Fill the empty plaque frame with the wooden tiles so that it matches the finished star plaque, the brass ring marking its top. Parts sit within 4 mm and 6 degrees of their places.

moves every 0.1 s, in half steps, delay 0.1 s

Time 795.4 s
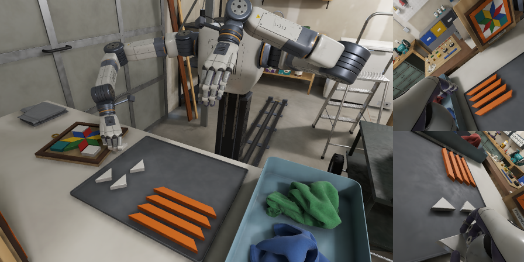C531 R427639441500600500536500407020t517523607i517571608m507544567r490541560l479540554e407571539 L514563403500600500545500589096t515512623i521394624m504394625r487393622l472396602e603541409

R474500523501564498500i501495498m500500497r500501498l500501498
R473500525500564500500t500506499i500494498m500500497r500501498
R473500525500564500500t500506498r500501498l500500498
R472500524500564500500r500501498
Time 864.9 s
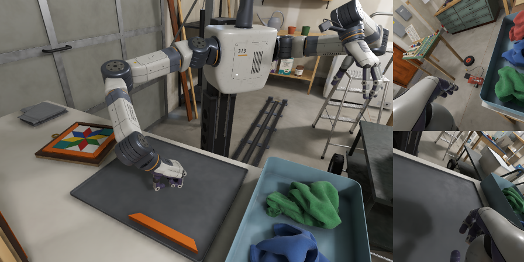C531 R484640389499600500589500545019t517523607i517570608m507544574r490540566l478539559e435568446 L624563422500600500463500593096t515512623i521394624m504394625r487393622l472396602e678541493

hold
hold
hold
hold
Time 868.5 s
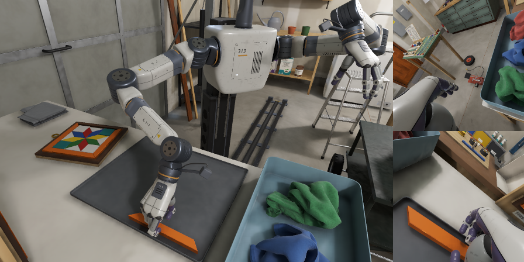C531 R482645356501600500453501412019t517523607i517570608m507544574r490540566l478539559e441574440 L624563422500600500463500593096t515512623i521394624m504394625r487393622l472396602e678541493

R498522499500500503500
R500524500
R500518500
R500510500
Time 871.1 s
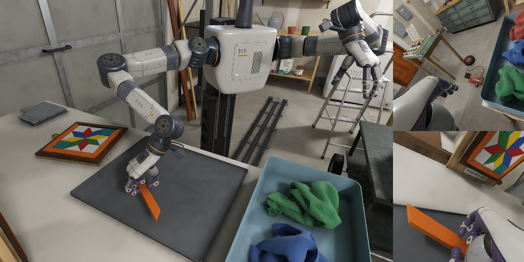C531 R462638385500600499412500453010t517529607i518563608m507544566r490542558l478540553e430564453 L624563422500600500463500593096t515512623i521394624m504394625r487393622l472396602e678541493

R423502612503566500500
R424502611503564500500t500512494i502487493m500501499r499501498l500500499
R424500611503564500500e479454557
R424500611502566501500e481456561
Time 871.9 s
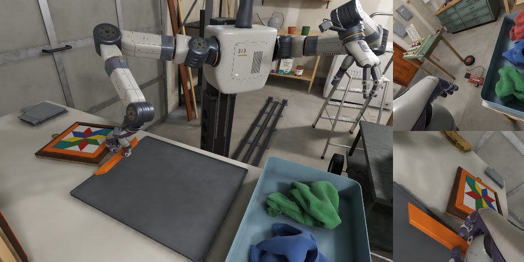C531 R430638432500600500411500545011t518529607i518563608m507545564r490543556l478541551e421544477 L624563422500600500463500593096t515512623i521394624m504394625r487393622l472396602e678541493

R425498609503564500500e500458566
R424498611502564501500e502464565
R425500609500564500500e506466561
R424500608500564500500e508470555
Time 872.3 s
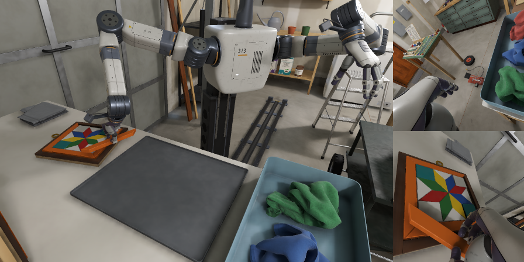C531 R415638456500600500441500581011t518529607i518563608m507545564r490543556l478541551e421535492 L624563422500600500463500593096t515512623i521394624m504394625r487393622l472396602e678541493

R427500608501562498500e508478555
R428500606501562498500e506490548
R428504606502562501500e504498544
R432508597502556501500
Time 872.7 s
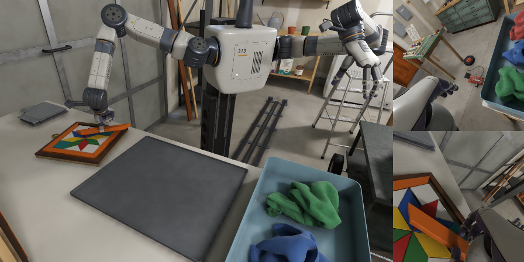C531 R399638479500600500484500599011t518529607i518563608m507545564r490543556l478541551e423530503 L624563422500600500463500593096t515512623i521394624m504394625r487393622l472396602e678541493

R443510583500548500500
R460512558500534500500
R476512534500520500500
R489508514500508500500
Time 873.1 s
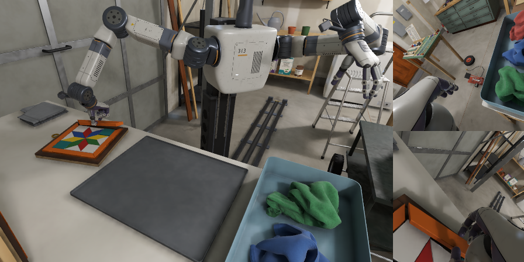C531 R388641494500600499515501599011t518529607i518563608m507545564r489543556l478541551e423532509 L624563422500600500463500593096t515512623i521394624m504394625r487393622l472396602e678541493

R495502506502504501500
hold
hold
R500508503502500504500
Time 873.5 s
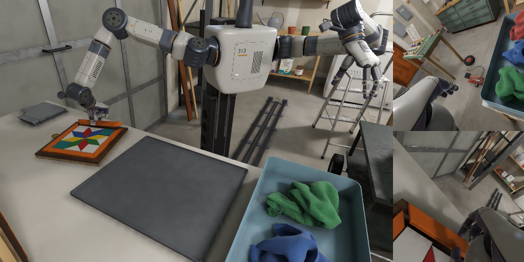C531 R387642496500600500518500598011t518529607i518563608m507545564r489543556l478541551e422533509 L624563422500600500463500593096t515512623i521394624m504394625r487393622l472396602e678541493

R500516503501500508500
R499514502
R498510499500500503500
R498504496
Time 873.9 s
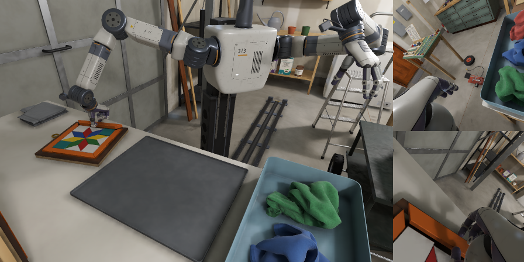C531 R387644496496600500518500598011t518529607i518563608m507545564r490543556l478541551e422534508 L624563422500600500463500593096t515512623i521394624m504394625r487393622l472396602e678541493

R499502492
R499500492
R499500492
R499500494
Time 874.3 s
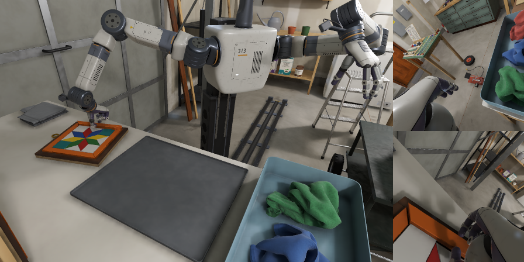C531 R387645495496600501518500598011t518529607i518563608m507545564r489543556l478541551e422534506 L624563422500600500463500593096t515512623i521394624m504394625r487393622l472396602e678541493

hold
R501502498
R501504498
R500506500
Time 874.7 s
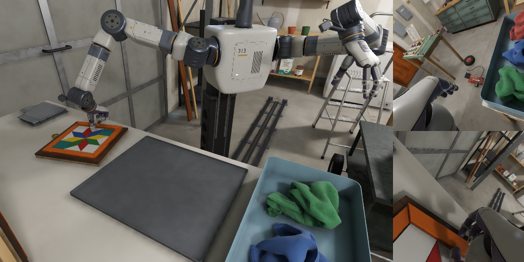C531 R387645494496600501518500598011t518529607i518563608m507545564r489543556l478541551e421535506 L624563422500600500463500593096t515512623i521394624m504394625r487393622l472396602e678541493

R500506500
R500506500
R500506500
hold
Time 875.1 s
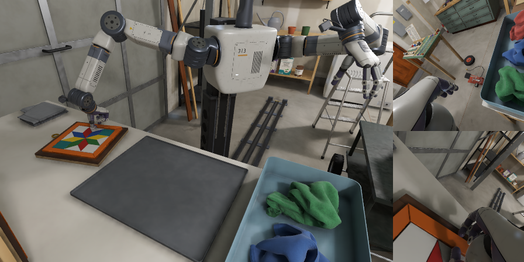C531 R387646494496600501518500598011t518529607i518563608m507545564r489543556l478541551e421535505 L624563422500600500463500593096t515512623i521394624m504394625r487393622l472396602e678541493

hold
Rt499511494m500500499
hold
Rt499509496i502490495
Rt500503499i501496499
Rt500499500i500501500m500500501
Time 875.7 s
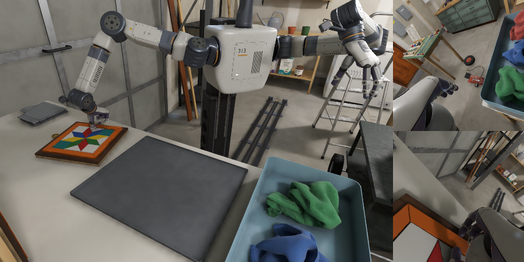C531 R387647494496600501518500598011t517529607i518563608m507545563r490543556l478541551e421536505 L624563422500600500463500593096t515512623i521394624m504394625r487393622l472396602e678541493

Rt500496501i500503500
Rt499494500i499506500
Rt499493501i499507500m500499505r500498503l500500503
Rt499494500i499505499m500498507r500498506l500499503
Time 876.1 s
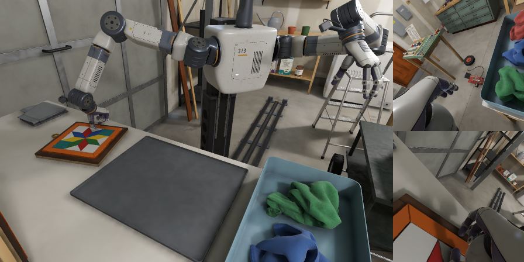C531 R387646494496600501518500598015t517526607i517566608m507545564r489543556l478541551e421536505 L624563422500600500463500593096t515512623i521394624m504394625r487393622l472396602e678541493

Rt500497499i500502499m500499507r500499504l501498506
R500500500m500500506r500500502
R499492502499500494500t500502499r500500502l500500503
R499480502497500490500l500500502
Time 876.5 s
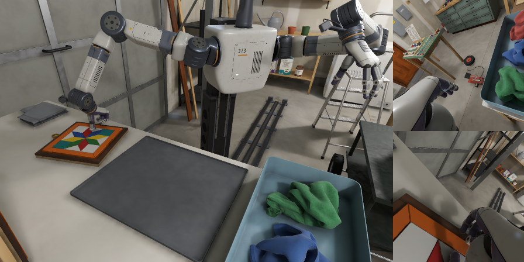C531 R387647494496600501518500598022t517520607i517571608m507544572r490541561l478539557e421536505 L624563422500600500463500593096t515512623i521394624m504394625r487393622l472396602e678541493

R502464501t500502500r500500502e507484523
R509450502r500500502e512472527
R517434501t500501500r500500502l501500501e518458529
R524424501r500500502e524450531
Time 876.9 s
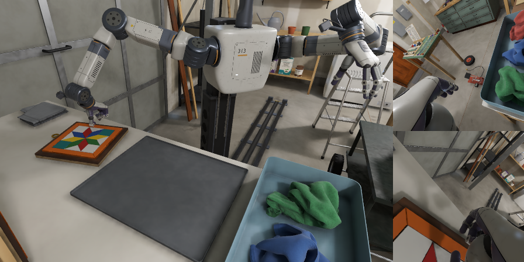C531 R388640494500600499518501598020t517522606i517571608m507544574r490541563l478539558e423532509 L624563422500600500463500593096t515512623i521394624m504394625r487393622l472396602e678541493

R529422502e525450532
R527426501r500499501e528452529
R526436500
R523448500e524458508
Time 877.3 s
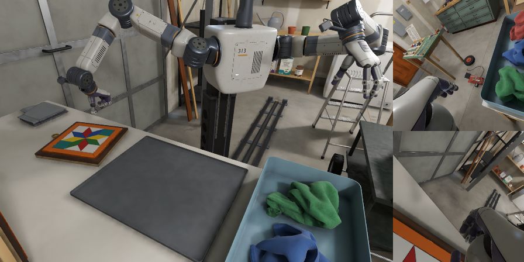C531 R393623494500600500518501598019t517523606i517571608m507544574r490541565l479539559e428521516 L624563422500600500463500593096t515512623i521394624m504394625r487393622l472396602e678541493

R516462499e518462496
R508476499e513472490
R503488500
hold
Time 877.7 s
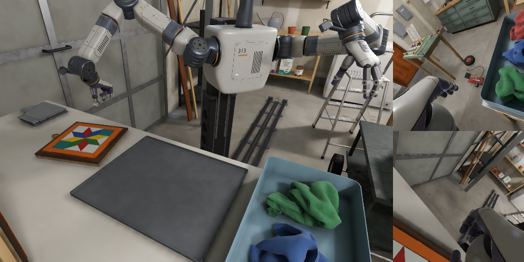C531 R397615494500600500518500598019t517523606i517571608m507544574r490540566l479539559e432513516 L624563422500600500463500593096t515512623i521394624m504394625r487393622l472396602e678541493

hold
hold
hold
hold
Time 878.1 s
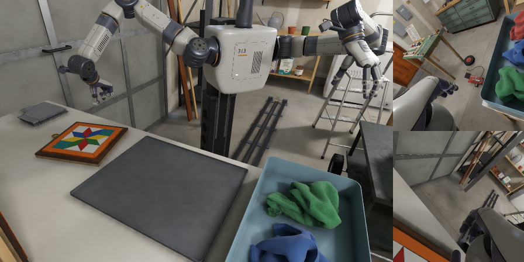C531 R397614494500600499518501598019t517523606i517571608m507544574r490540566l479539559e433513516 L624563422500600500463500593096t515512623i521394624m504394625r487393622l472396602e678541493

hold
hold
hold
hold
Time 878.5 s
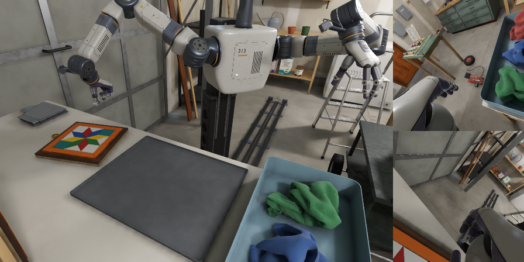C531 R397614494500600500518500598019t517523606i517571608m507544574r490540566l479539559e433513516 L624563422500600500463500593096t515512623i521394624m504394625r487393622l472396602e678541493

hold
hold
hold
hold
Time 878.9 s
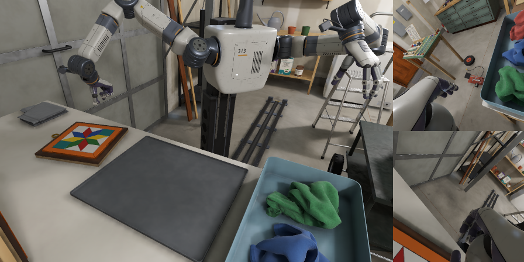C531 R397614494500600500518500598019t517523606i517571608m507544574r490540566l479539559e433513516 L624563422500600500463500593096t515512623i521394624m504394625r487393622l472396602e678541493

done
